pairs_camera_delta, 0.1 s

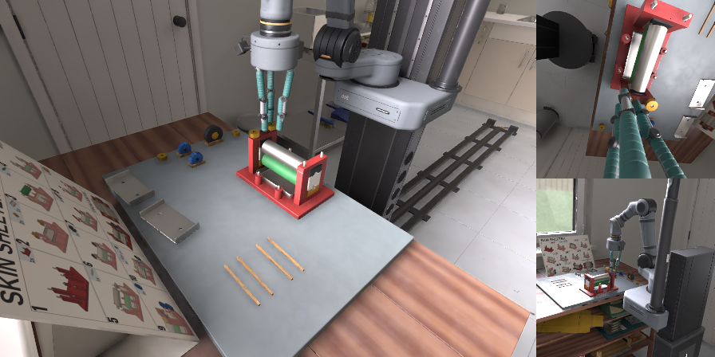R 9 -135 715, -3 80 60, 16 59 -79, 26. Base. Camera 467, 3 -80 -60

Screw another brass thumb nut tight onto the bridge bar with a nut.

position x=+0 y=+0 z=+0 rotation rx=-0.2 ry=-0.2 rz=+0.0 grip=-12
